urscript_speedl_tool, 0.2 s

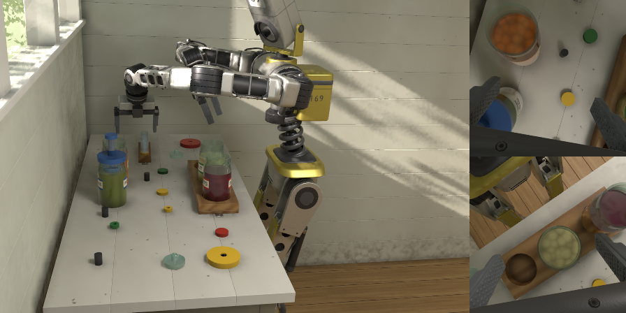R -44 481 1703, 39 92 -9, -20 -1 -98, 110. L -301 519 1634, -9 94 34, 97 0 25, 110. Base. Camera 750, 2 34 94, 100 -5 0

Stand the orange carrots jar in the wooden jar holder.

speedl(in_tool([-0.069, -0.163, -0.098, 0.08, 0.26, -0.10]), a=5) # right
rq_move(0) # right
speedl(in_tool([0.145, -0.129, 0.082, 0.25, 0.27, -0.54]), a=5) # left
rq_move(0) # left
set_base([0.000, 0.000, 0.00])
